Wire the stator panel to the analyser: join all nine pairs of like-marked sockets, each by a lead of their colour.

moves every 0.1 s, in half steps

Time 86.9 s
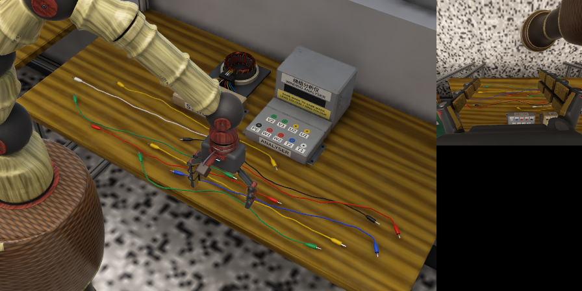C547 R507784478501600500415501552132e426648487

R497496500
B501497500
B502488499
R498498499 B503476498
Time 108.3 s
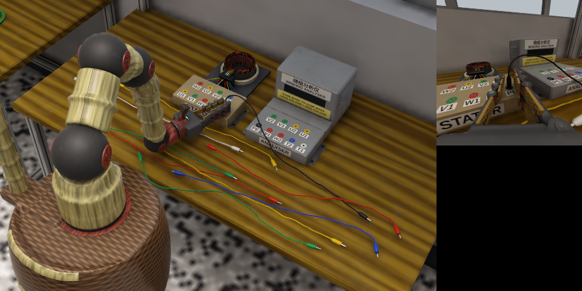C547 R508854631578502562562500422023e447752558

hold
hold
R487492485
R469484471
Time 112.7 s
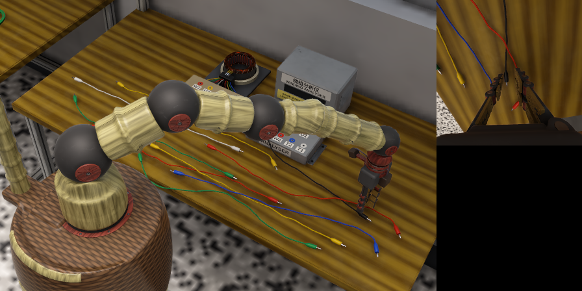C547 R616861530500600500570500571028e526743501

hold
hold
R493496501
R491496502
hold
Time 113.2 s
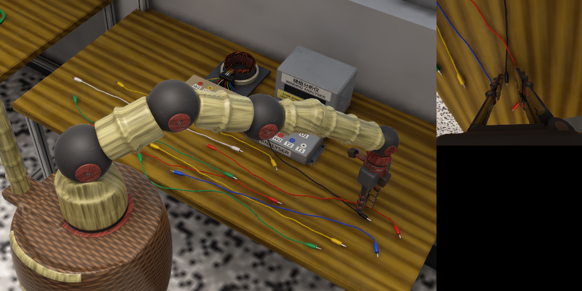C547 R616861530500600500570500572028e526743502

hold
hold
R490512492501502499492
R486528488501504499500
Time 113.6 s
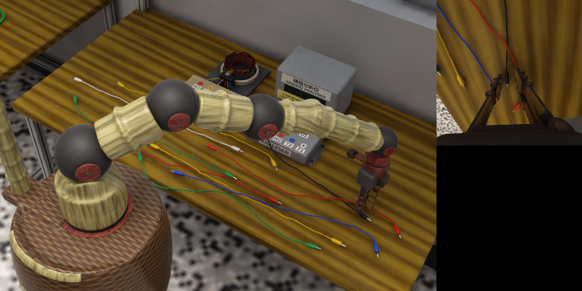C547 R615861530500600500570500571028e526743501

R488536489500504500500
R495526497
R497514500
R497504500500500500477
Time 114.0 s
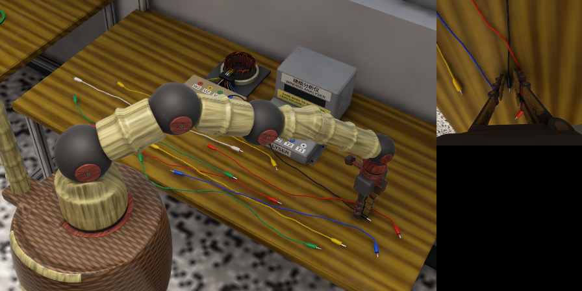C547 R614868529500600500571500570019e526747501

R496502498
R495502497500500500500
hold
hold
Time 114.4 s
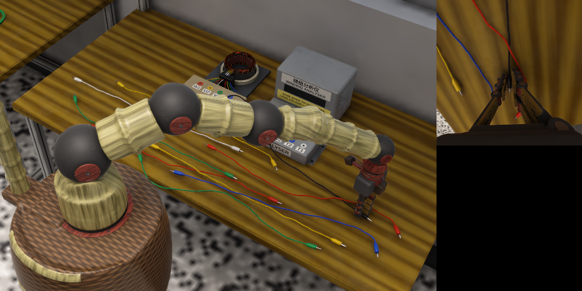C547 R614868529500600500571500570011e526747501

R493480498
R493458498501502501500
R496424501510506502500
R493404504521510505500
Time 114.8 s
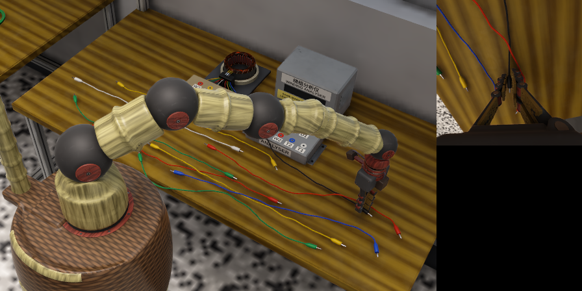C547 R614859529499600504573498568010e526740500

R484390515531516507500
R472390525539520511500
R455400543543522512500e479442468
R442414558546524512500
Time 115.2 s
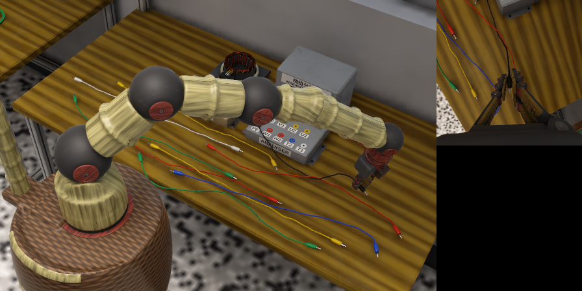C547 R608839535496595531582486555010e522722493

R430434571547524514500
R422448578547524514500
R419464581547522514500
R418474582546522512500
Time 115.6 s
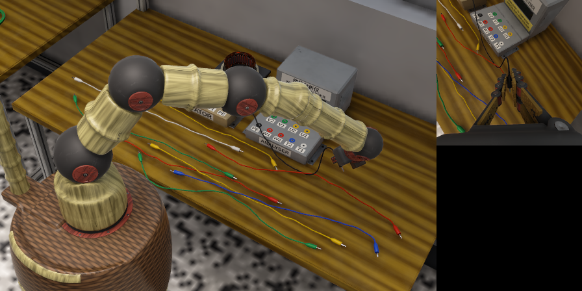C547 R592830551496580560591479535010e513713490

R416480583548524511500
R415480585549524513500
R413482583549524513500
R415480582546522512500
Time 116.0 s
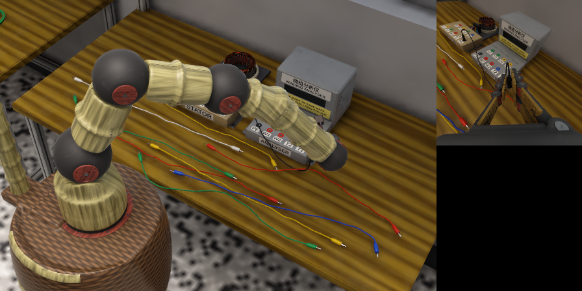C547 R576827568502557582597479512010e504712491

R416482581546524512500
R418480582548524511500
R416482581548524511500
R416482581548524511500
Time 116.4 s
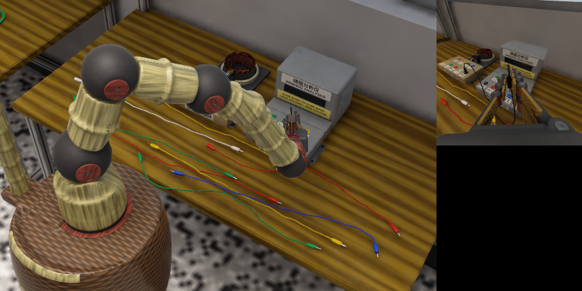C547 R561824583511533594599486493010e495716496

R416482581545522511500
R418488579541520509500
R422506578534518507500
R430532574525514504500
